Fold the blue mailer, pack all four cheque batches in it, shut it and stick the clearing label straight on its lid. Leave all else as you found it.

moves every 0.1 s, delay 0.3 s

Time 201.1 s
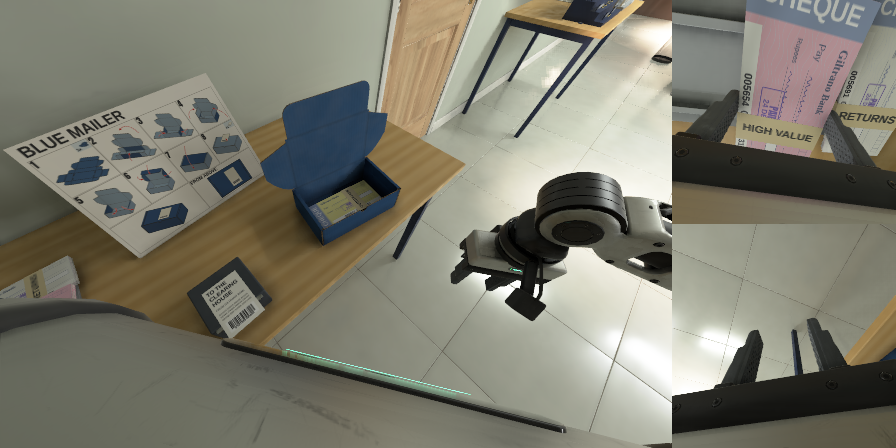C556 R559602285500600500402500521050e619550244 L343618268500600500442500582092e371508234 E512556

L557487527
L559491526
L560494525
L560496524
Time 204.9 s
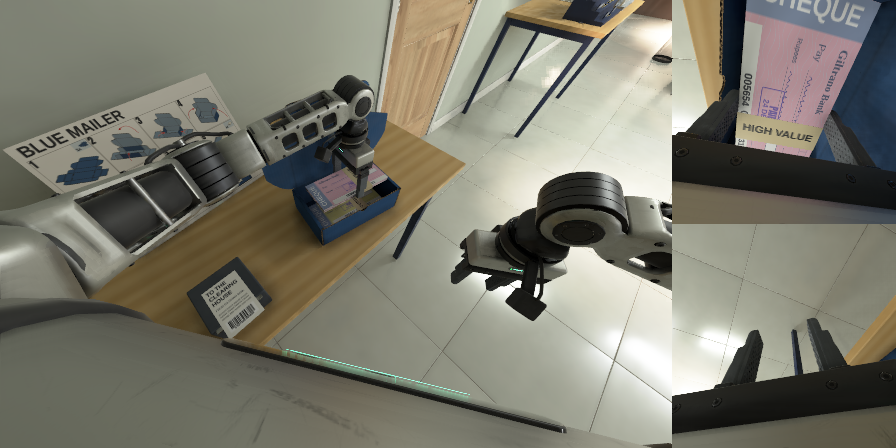C556 R559602285500600500402500521050e619550244 L504609354500600500445500583092e446560312 E512556

L500533500
L500526500
L500518500
L500508500
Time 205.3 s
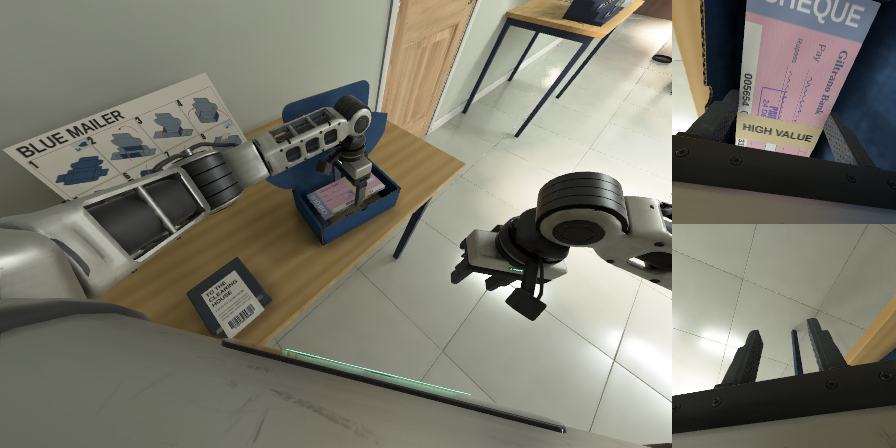C556 R559602285500600500402500521050e619550244 L504619354500600500445500583092e447564310 E512556

L500502500
L500501500
hold
L500500500
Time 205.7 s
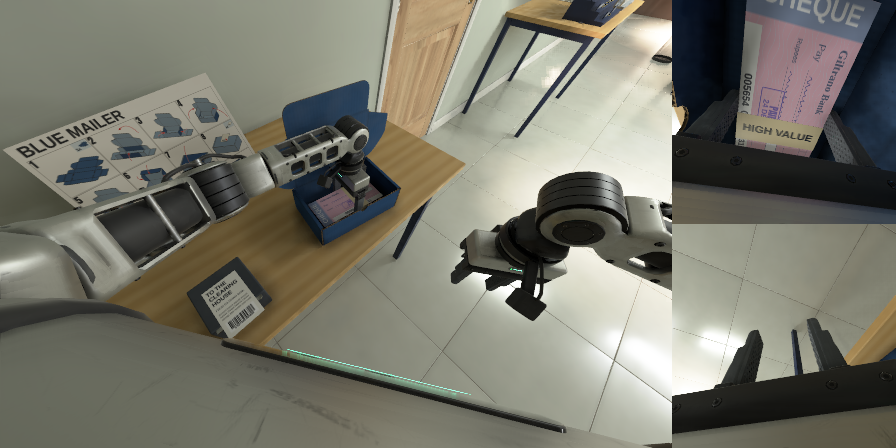C556 R559602285500600500402500521050e619550244 L504627354500600500445500583092e449567309 E512556

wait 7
L500500500500500500511
hold
hold
L500485500
L500462499
L495451495
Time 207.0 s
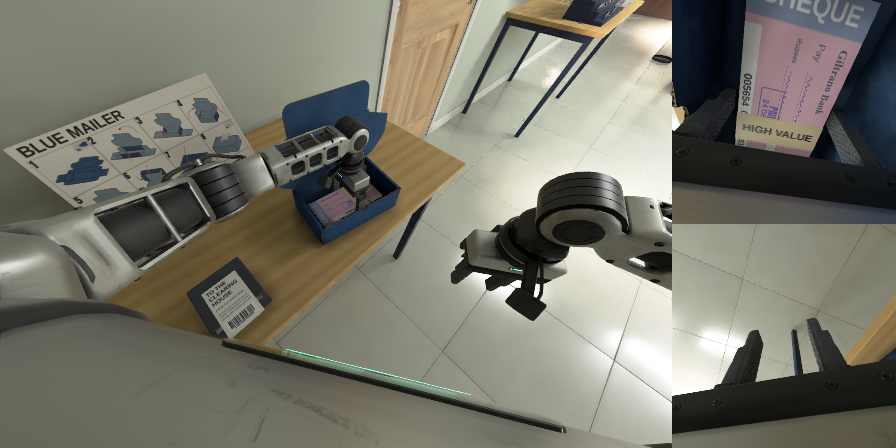C556 R559602285500600500402500521050e619550244 L504627354500600500445500583103e449567309 E512556

L487456489
L474470479
L460485469
L451495462e440502487
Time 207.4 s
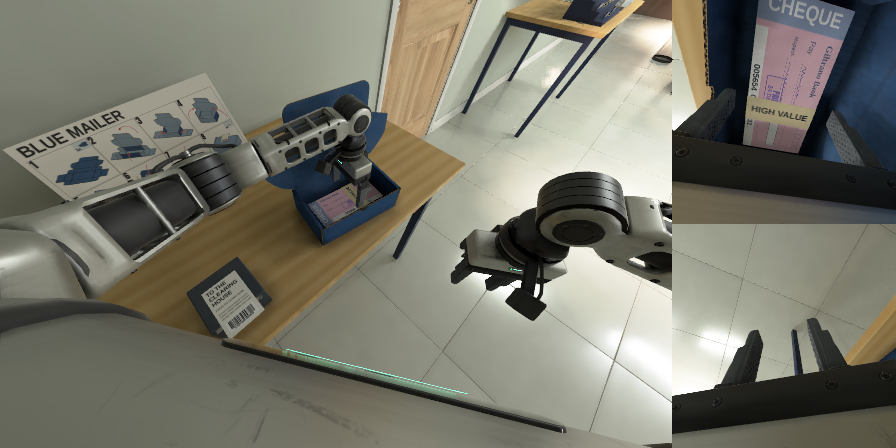C556 R559602285500600500402500521050e618550244 L504614353500600501445500583103e445563311 E512556

L447499459e436496483
L445500459e438496476
L444501460
L443501462
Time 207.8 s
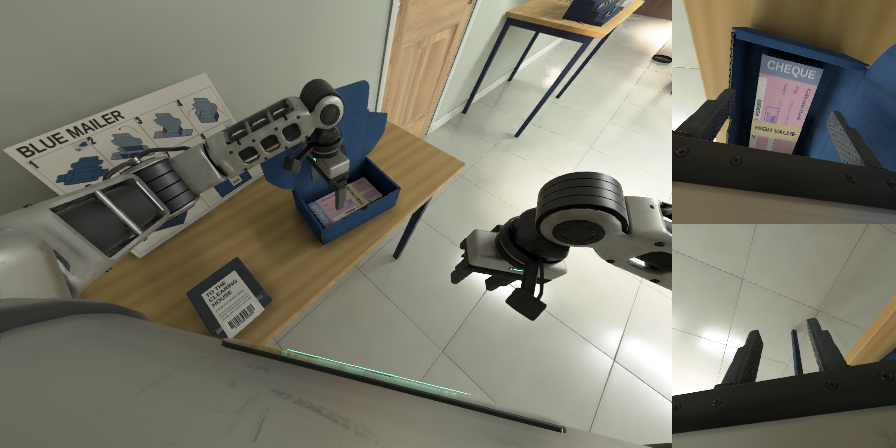C556 R559602285500600500402500521050e619550244 L488605341500600501445499583103e425564308 E512556

L441501464
L440501466
L439501468
L439501470
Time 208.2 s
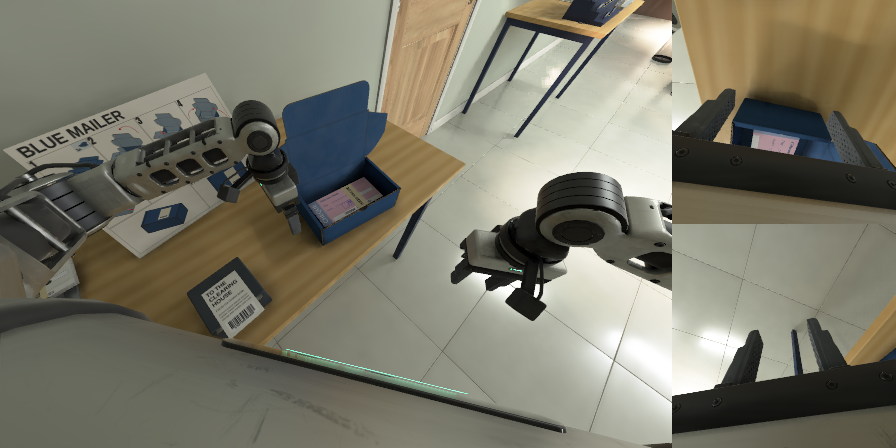C556 R559602285500600500402500521050e619550244 L464605324500600501445499583103e398561295 E512556

L439501471
L438500471
L438500472e493420455
L438500473
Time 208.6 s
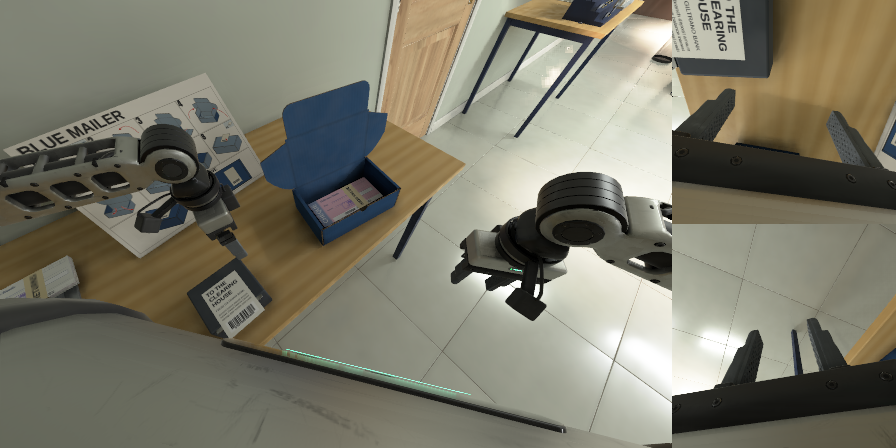C556 R559602285500600500402500521050e619550244 L437606310500600501445499583103e375542274 E512556

L438501474
L437502474
L437502475
L437503476e508483480
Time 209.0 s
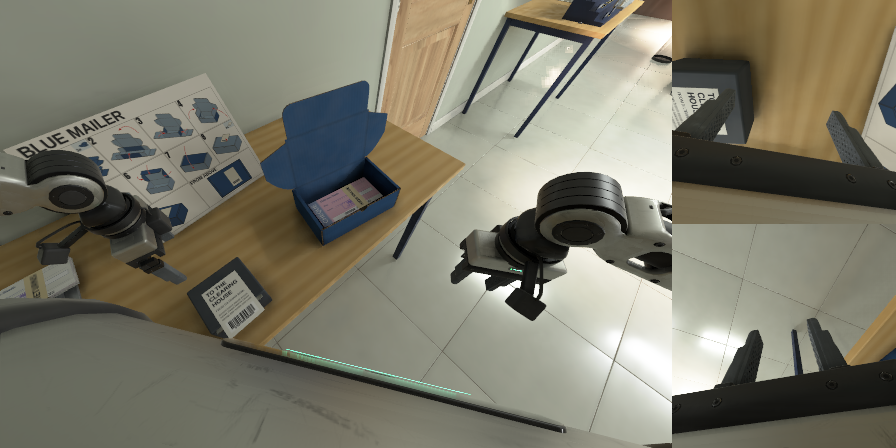C556 R559602285500600500402500521050e619550244 L410606298500600500445500584103e371509254 E512556

L436504477e503495480
L436504482500499500500e499505484
L436505488499497501500e495513488
L436506495499496501500e492520495
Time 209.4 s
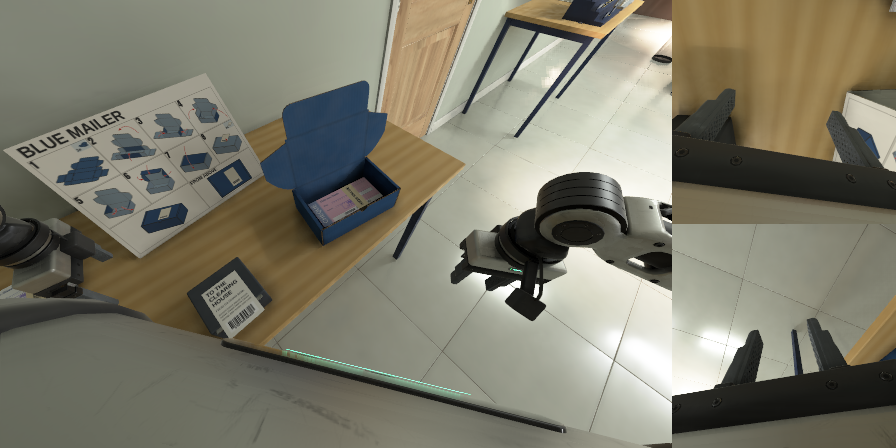C556 R559602285500600500402500521050e618550244 L382607286500600500445500583103e376494244 E512556

L435506501500495500500
L435507505500494500500
L436507509500493501500
L446513509500494501500
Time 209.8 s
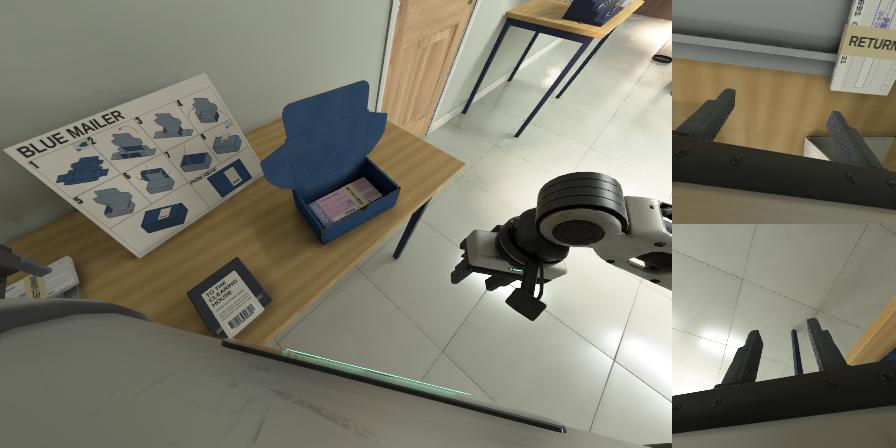C556 R559602285500600500402500521050e618550244 L354609281500600500441500581103e374499238 E512556

L462522507500496500500
L478522504499498501500
L491511502
L498503501500500501500
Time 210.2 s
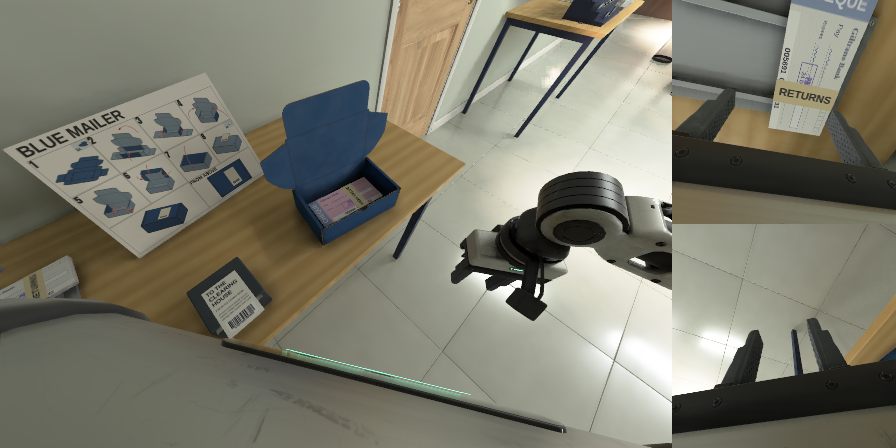C556 R559601285500600500402500521050e619550244 L327613284501600500433500574103e369514245 E512556

L500500500
hold
L499506501
L496515503
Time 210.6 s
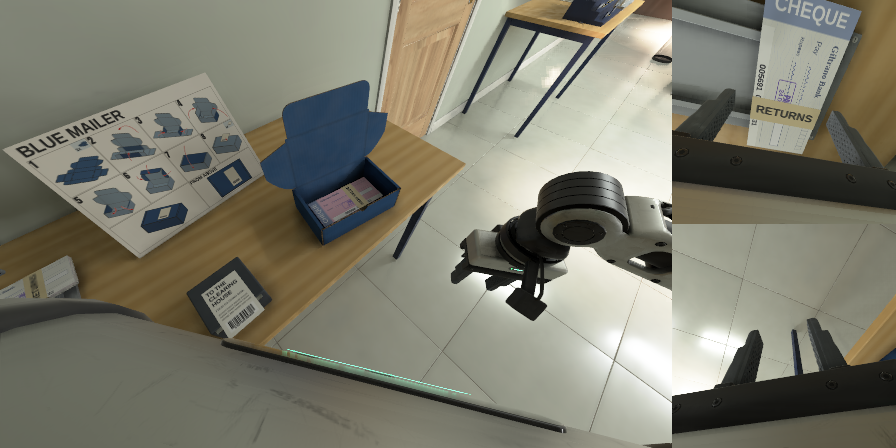C556 R559601285500600500402500521050e618550244 L321618285500600500432500573103e368521251 E512556

L496523504
L498525503500499500500
L499519501
L499509500
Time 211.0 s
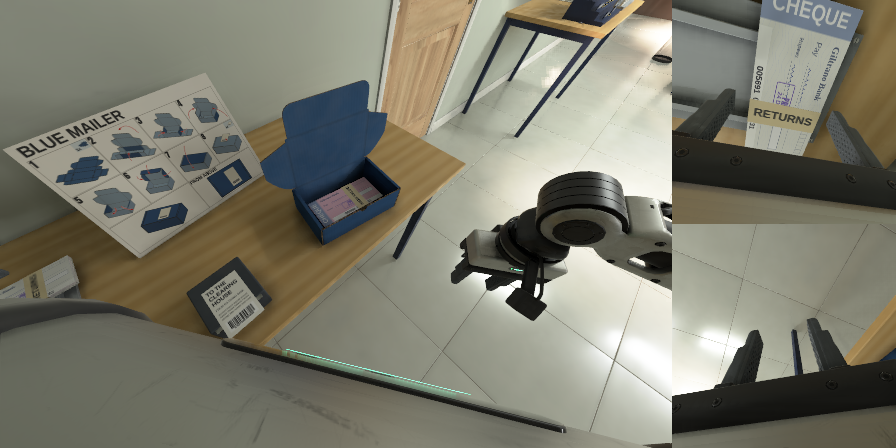C556 R559601285500600500402500521050e618550244 L320621285500600500432500573103e368523253 E512556

hold
hold
hold
hold
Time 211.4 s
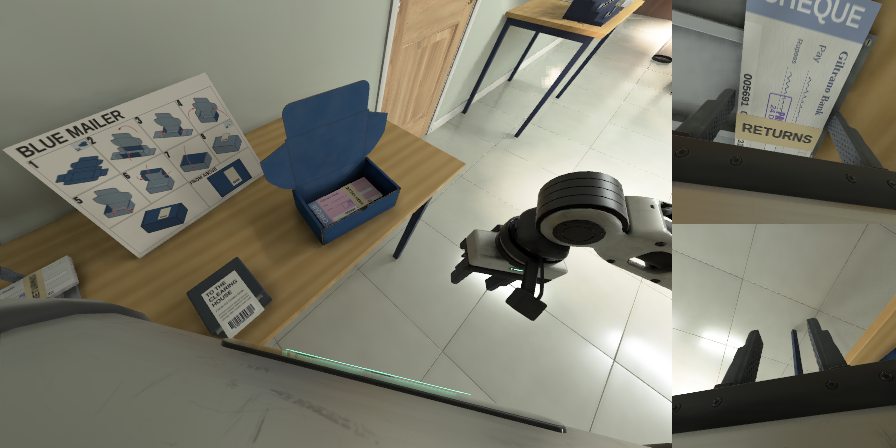C556 R559601285500600500402500521050e619550244 L320629286500600500431500573103e369529259 E512556

L501499500
hold
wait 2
L500500500500500500460
L500500500500500500460
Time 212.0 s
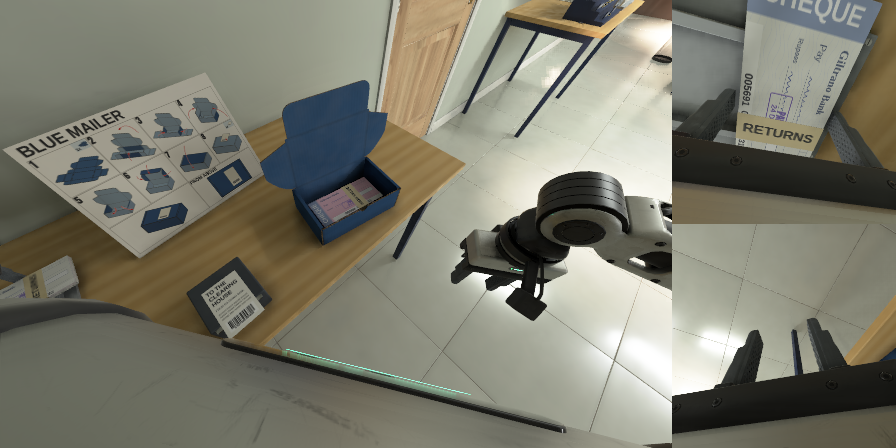C556 R559601285500600500402500521050e618550244 L320629286500600500431500573103e369529259 E512556

L500500500500500500460
L500500500500500500490
L502491499500504500490
L506475498500510500490
L515466496500511500500
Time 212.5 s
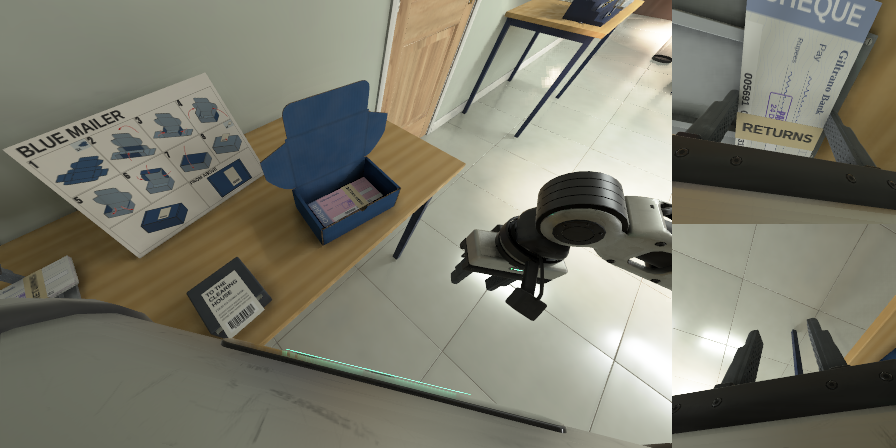C556 R559601285500600500402500521050e618550244 L320629286500600500431500573091e369529259 E512556

L528468495500509500500
L541475494500506500500
L553481491500503499500
L561485491500501499500
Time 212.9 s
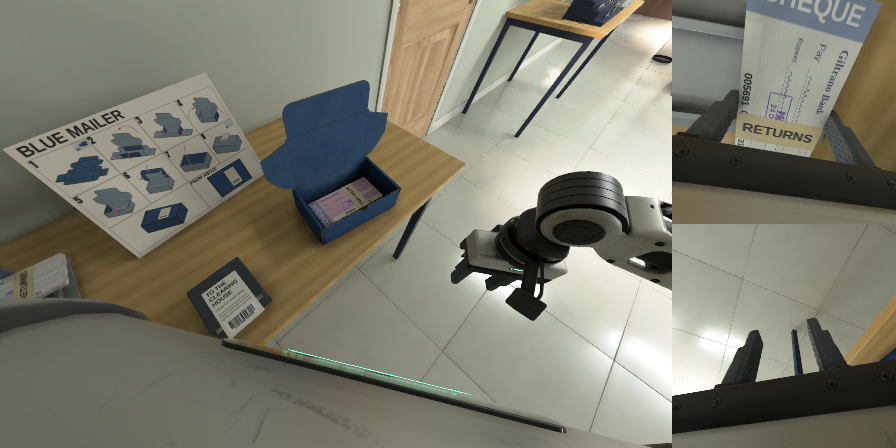C556 R559601285500600500402500521050e619550244 L323620285500600500440500580092e368521250 E512556

L563488494
L563490499
L563491504
L563493510
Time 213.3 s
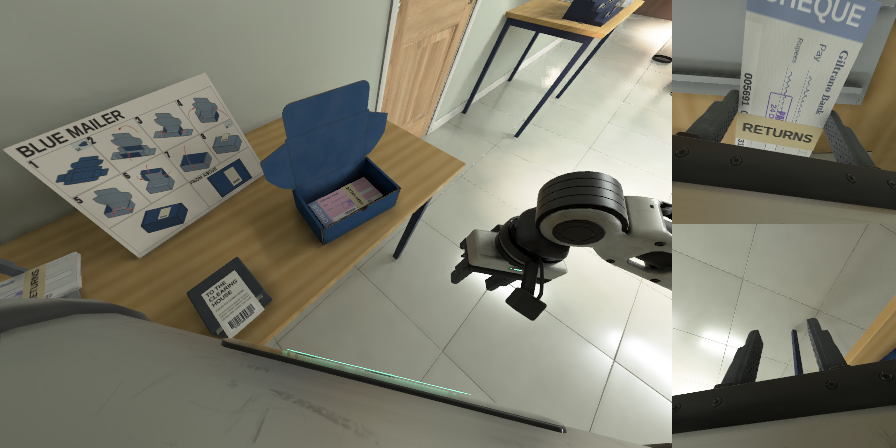C556 R559601285500600500402500521050e619550244 L345611282499600500445499583092e372505239 E512556

L563495515
L562496519
L561497522
L561497523
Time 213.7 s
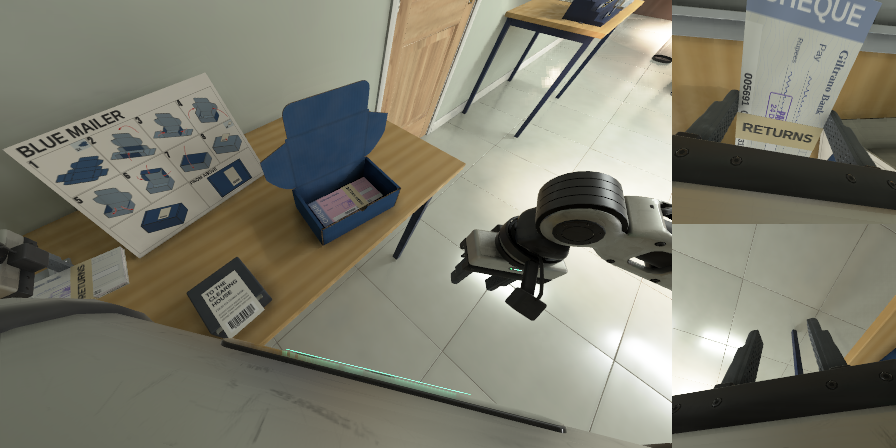C556 R559601285500600500402500521050e618550244 L372607284499600500445499583092e376495240 E512556

L562498523
L562499523
L561499523
L561499522
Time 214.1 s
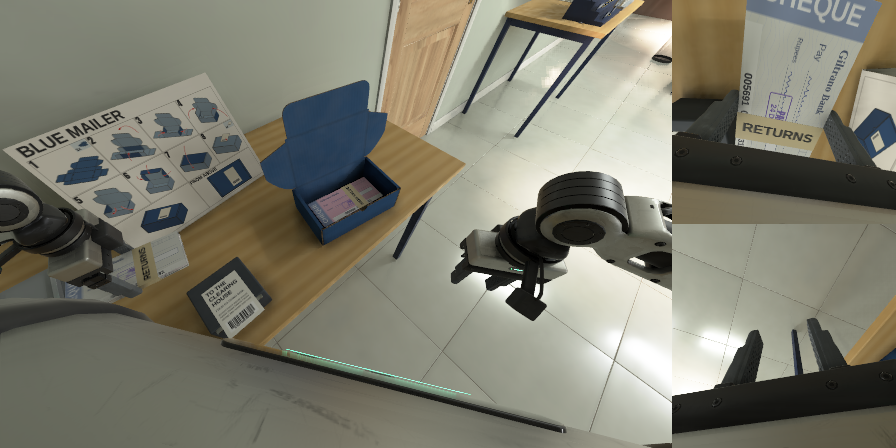C556 R559601285500600500402500521050e619550244 L399606293499600500445500584092e373500248 E512556

L561499522
L561500523e527578548
L560501525e541567550
L559502528e549553549
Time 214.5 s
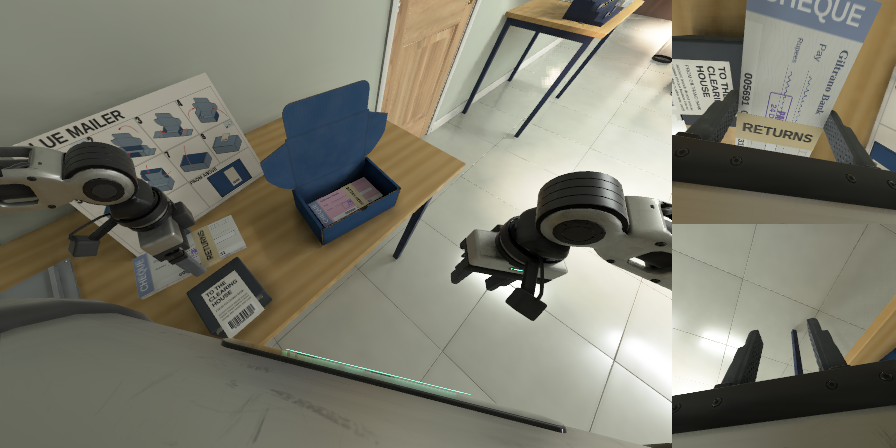C556 R559601285500600500402500521050e619550244 L426605303500600500445500583092e370527264 E512556

L558502530
L557502533
L555503535
L552503536
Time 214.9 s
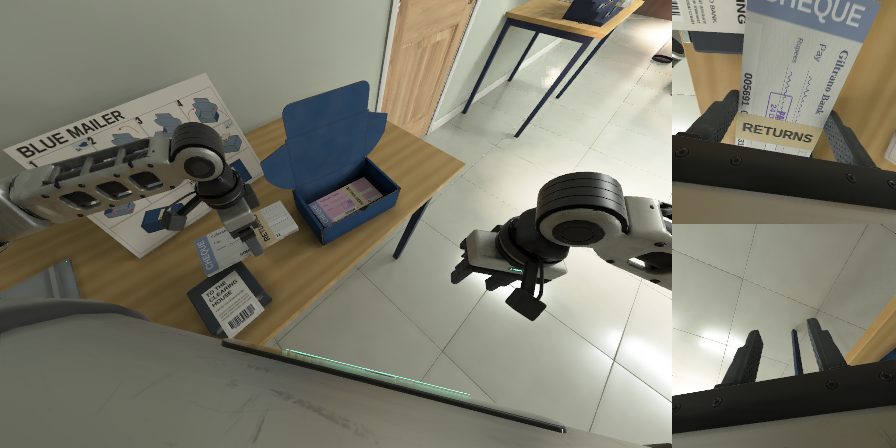C556 R559602285500600500402500521050e619550244 L453606314499600500444500583092e387557286 E512556

L549503537
L546502538
L543502539
L542502539
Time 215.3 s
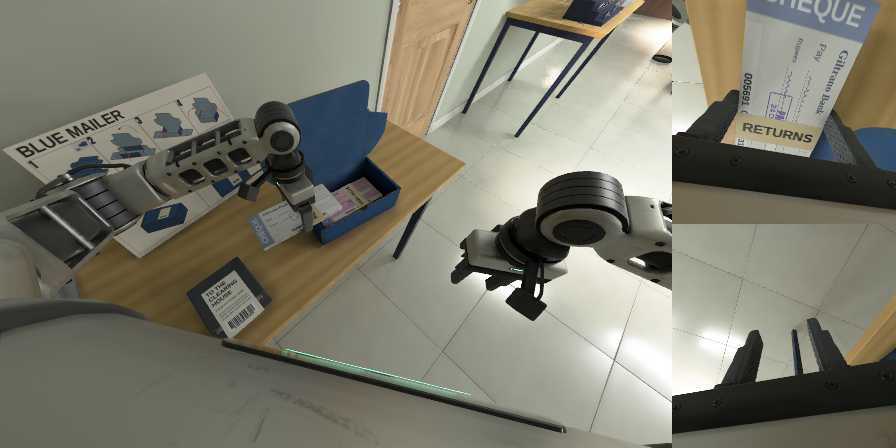C556 R559601285500600500402500521050e618550244 L477607329499600499444500583092e412565302 E512556

L541502540
L531502530
L514501514
hold
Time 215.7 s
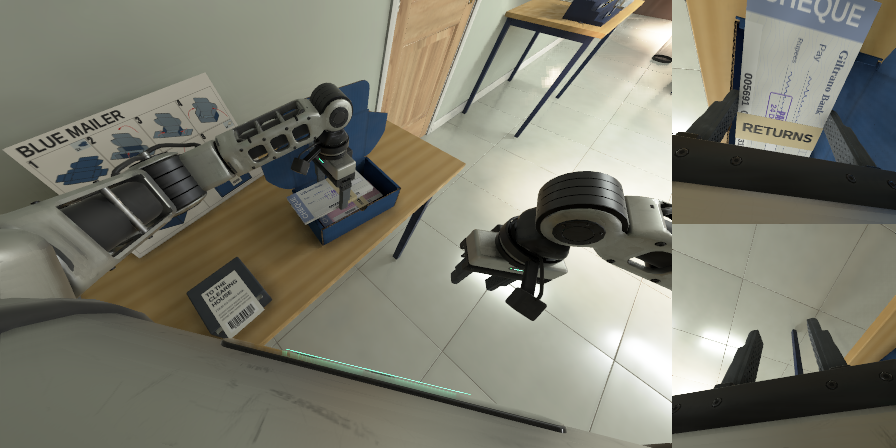C556 R559601285500600500402500521050e618550244 L496608346499600499444500583092e435563311 E512556

L499500501
hold
hold
hold
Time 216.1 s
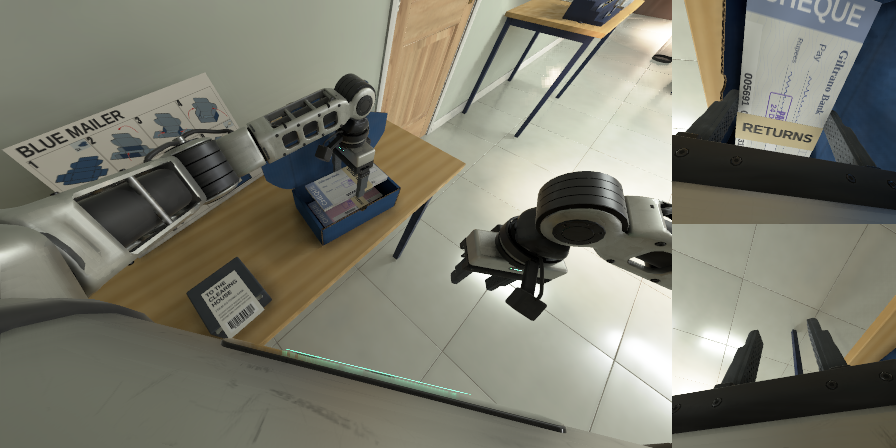C556 R559601285500600500402500521050e619550244 L504608354499600500445500583092e446560313 E512556

L500512500
L500525500
L500530500
L500528500
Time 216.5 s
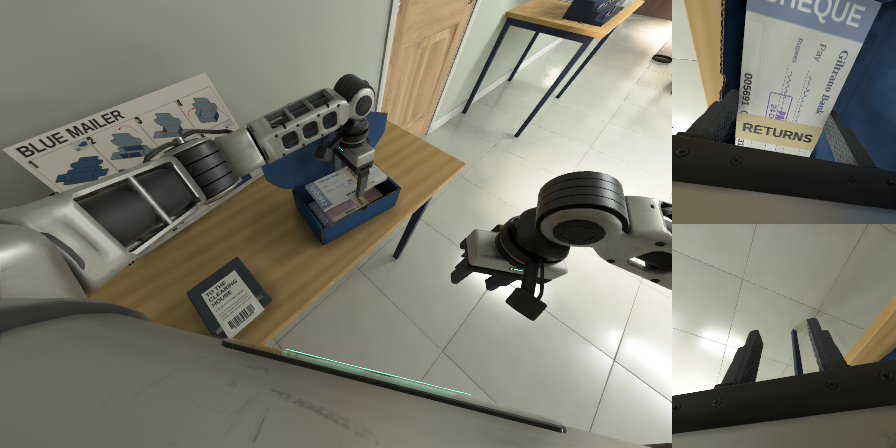C556 R559601285500600500402500521050e619550244 L504609354500600500445500583092e446560313 E512556

L500523500
L500517500
L500509500
hold
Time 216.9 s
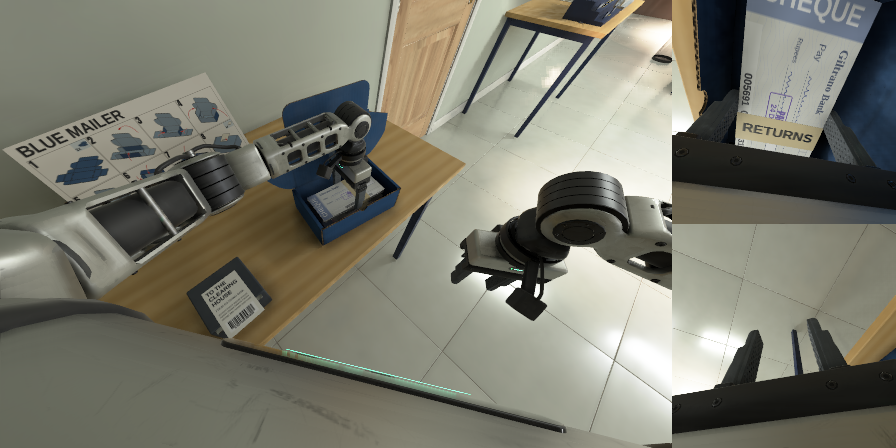C556 R559601285500600500402500521050e619550244 L504622354500600500445500583092e447564310 E512556

hold
L500500500500500500511
hold
hold
hold
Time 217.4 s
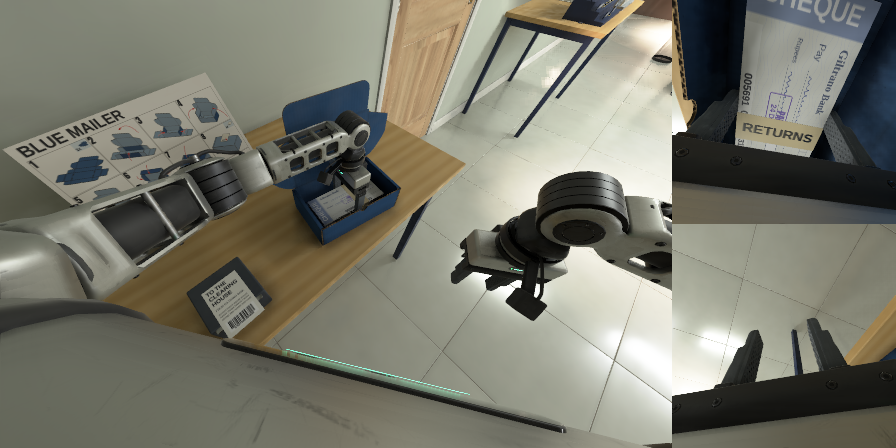C556 R559601285500600500402500521050e619550244 L504625354500600500445500583092e448565310 E512556

L500490500
L500472500
L498460498500501500500
L495460495500502500500e487486508
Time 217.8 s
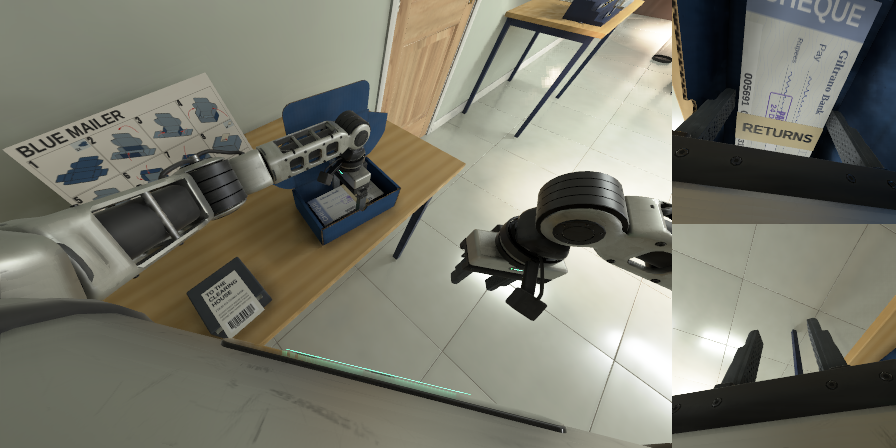C556 R559601285500600500402500521050e619550244 L504625354500600500445500583103e448565309 E512556

L489468487500504500500
L478479478499507500500
L470487470499509500500
L465491465499510500500
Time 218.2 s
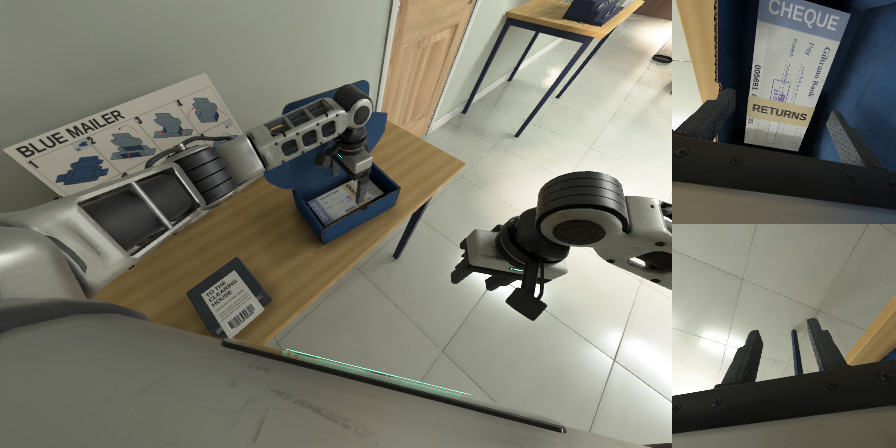C556 R559601285500600500402500521050e618550244 L503610353500600501446500584103e444561312 E512556

L463494463499511500500e452495490
L463494463499512500500e452490489
L463494462499512500500
L463495462499512501500
